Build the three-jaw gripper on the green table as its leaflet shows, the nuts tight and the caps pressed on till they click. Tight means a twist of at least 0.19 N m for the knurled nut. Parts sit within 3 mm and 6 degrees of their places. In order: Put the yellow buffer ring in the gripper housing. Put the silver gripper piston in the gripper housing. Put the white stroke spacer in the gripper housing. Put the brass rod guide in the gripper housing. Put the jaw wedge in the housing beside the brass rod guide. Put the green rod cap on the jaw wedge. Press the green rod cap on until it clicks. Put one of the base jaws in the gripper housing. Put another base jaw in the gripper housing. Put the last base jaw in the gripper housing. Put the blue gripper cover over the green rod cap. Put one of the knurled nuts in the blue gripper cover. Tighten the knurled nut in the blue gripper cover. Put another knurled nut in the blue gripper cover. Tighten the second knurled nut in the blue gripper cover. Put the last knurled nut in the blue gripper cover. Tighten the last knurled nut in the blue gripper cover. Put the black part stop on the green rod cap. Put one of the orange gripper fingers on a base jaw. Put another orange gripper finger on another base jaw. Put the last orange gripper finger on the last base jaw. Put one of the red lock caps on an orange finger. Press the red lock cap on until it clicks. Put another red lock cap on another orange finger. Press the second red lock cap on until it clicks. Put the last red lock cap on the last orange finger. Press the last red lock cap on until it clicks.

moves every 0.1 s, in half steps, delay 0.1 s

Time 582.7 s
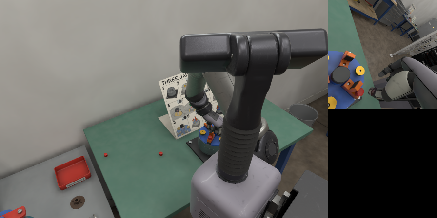C540 R546678413500600500586500450018t513518605i513560606m505536562r492534555e528575380

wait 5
R498500499
hold
hold
R483494496500490500500
R463490495500478500500e491496479
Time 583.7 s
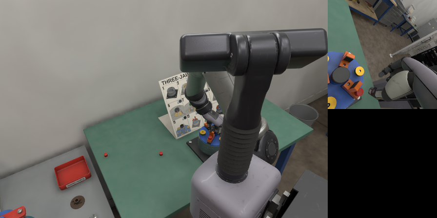C540 R546678414500600500587500450018t513518605i513560606m505536562r492534555e528574379

R435494493500460500500e480498468
R413502492500446500500e468504463
R399510493500436500500e458510462
R392514495500432500500e457514467
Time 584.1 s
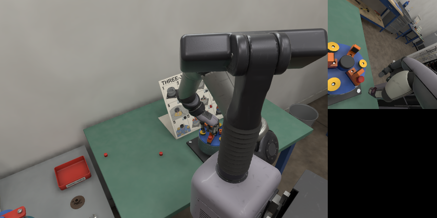C540 R535677413500600500596500471018t513518605i513560606m505536562r492534555e523575374

R392516498500430500500e469514481
R391518500502430501500e475514492
R390518504502432501500e481516505
R390518507502432501500e481518510
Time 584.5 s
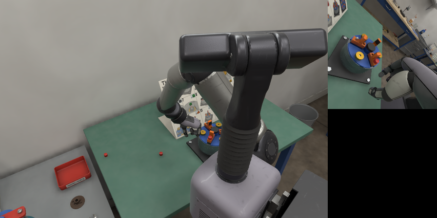C540 R517680413501600500599499511018t513518605i513560606m505536562r492534555e518577372

R389516511500432500500e483522520
R389516514499432502500e480524520
R389516517499432502500e482526524
R391518518500432503500e478528520
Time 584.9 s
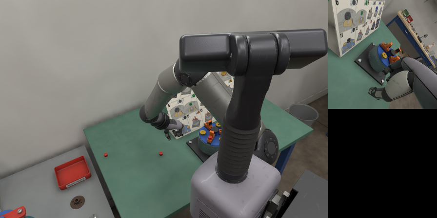C540 R499683415501600500588499548018t513518605i513560606m505536562r492534555e515582375

R391518518502430501500e478530520
R392518519502430501500e480532527
R394520518502430501500e479534525
R396520518502432501500e481536529
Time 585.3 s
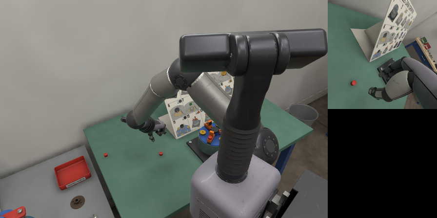C540 R481686418501600500562500578018t513518605i513560606m505536562r492534555e511587379

R398522516500432503500e483538530
R399524514499432502500e482540527
R402526514500430500500e479540519
R403528510502430501500e478542513
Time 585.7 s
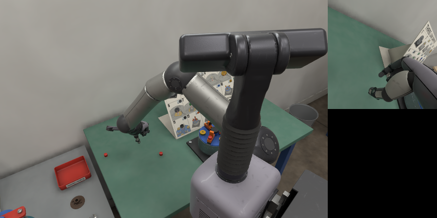C540 R464690421500600500527500596018t513518605i513560606m505536562r492534555e508594383

R404530508502430501500
R405532504502430501500
R407532505500430500500
R408534504500430500500
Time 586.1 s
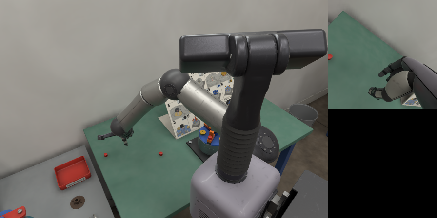C540 R447695422500600500488500599018t513518605i513560606m505536562r492534555e504601386

R408538504499432502500
R409542502500432503500
R415544502500436503500
R423544501500442503500
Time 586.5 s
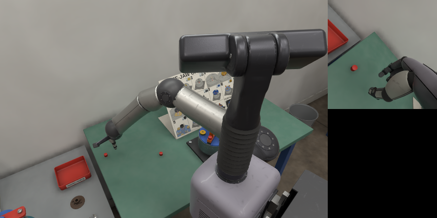C540 R432702422501600499451501587018t513518605i513560606m505536562r492534555e502613390

R442542501502456501500
R460540501502468501500
R479528500
hold
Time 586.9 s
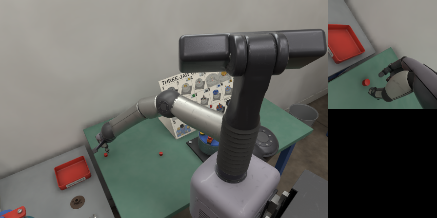C540 R423709423500600500431500572018t513518605i513560606m505536562r492534555e501625392

hold
hold
hold
R503510497
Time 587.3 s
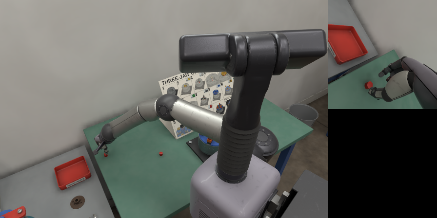C540 R422710423500600500429500571018t513518605i513560606m505536562r492534555e501626392

R504520495500498500500
R504528495
R501528496
R500526497
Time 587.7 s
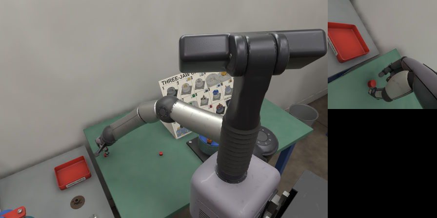C540 R422714422500600500429500570018t513518605i513560606m505536562r492534555e500628392

R501522498
R501516498
R501510498
hold
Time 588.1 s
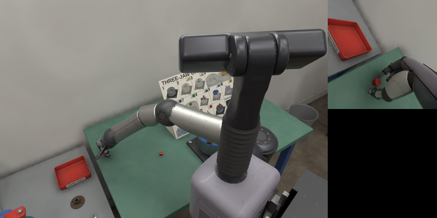C540 R422718422500600500429500570018t513518605i513560606m505536562r492534555e500631392

R500502497
hold
Rt499506500i500493500
R501498498
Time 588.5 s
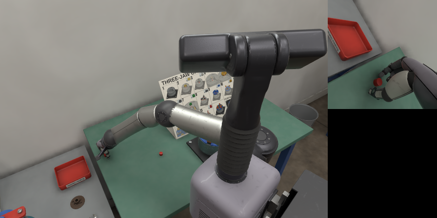C540 R422718422500600500429500570016t513519605i513559606m505536562r492534555e500632391

Rt499506500i500493500
Rt500505500i501493500
Rt500506500i501493500
Rt500506500i501492500
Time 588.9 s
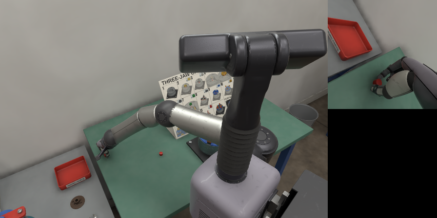C540 R422718422500600500429500570005t512526605i513551606m505537562r492534555e500631391

Rt501504498i501495498
Rt501508497i501490496m500500499r500500499
Rt501514495i502487494m500500497r500500497
Rt501515495i502487495
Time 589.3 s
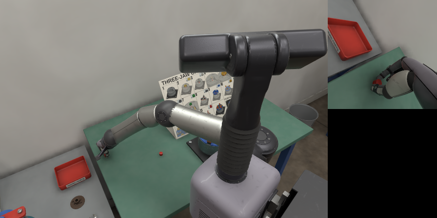C540 R422718422500600500429500570004t512526605i513548606m505537561r492534554e500631391

R501494498m500500497
R501490498m500500497r500500498
R501482498t502513496r500500498
R501472498e507482511
